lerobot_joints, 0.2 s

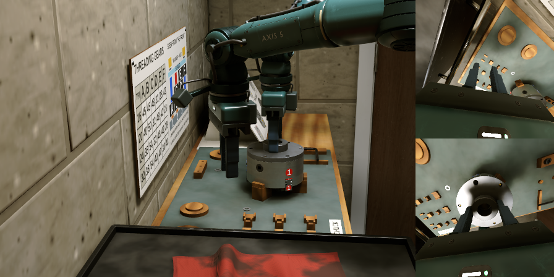R joints 105 10 -112 87 107 -73 75, 461 0 125, 0 -1 -100, -7 -100 1, 55. L joints 116 42 -125 84 111 -77 54, 527 281 167, 0 0 -100, 35 -94 0, 26. Torso joints 427. Base. Camera 406 1196 505, 16 -94 -30, -99 -16 -3
{"right_j1.pos": 105.4, "right_j2.pos": 10.0, "right_j3.pos": -111.9, "right_j4.pos": 86.6, "right_j5.pos": 107.0, "right_j6.pos": -72.8, "right_j7.pos": 75.1, "right_grip.pos": 50, "left_j1.pos": 116.1, "left_j2.pos": 42.4, "left_j3.pos": -124.7, "left_j4.pos": 84.0, "left_j5.pos": 111.1, "left_j6.pos": -76.6, "left_j7.pos": 53.9, "left_grip.pos": 24, "t1.pos": 427.5, "forward.pos": 0.0, "left.pos": 0.0, "turn_left.pos": 0.0}

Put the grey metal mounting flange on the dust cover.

{"right_j1.pos": 105.3, "right_j2.pos": 10.0, "right_j3.pos": -111.9, "right_j4.pos": 86.4, "right_j5.pos": 106.9, "right_j6.pos": -72.9, "right_j7.pos": 74.9, "right_grip.pos": 60, "left_j1.pos": 116.1, "left_j2.pos": 42.4, "left_j3.pos": -124.7, "left_j4.pos": 84.0, "left_j5.pos": 111.1, "left_j6.pos": -76.5, "left_j7.pos": 53.8, "left_grip.pos": 24, "t1.pos": 427.7, "forward.pos": -0.1, "left.pos": 0.1, "turn_left.pos": 0.0}
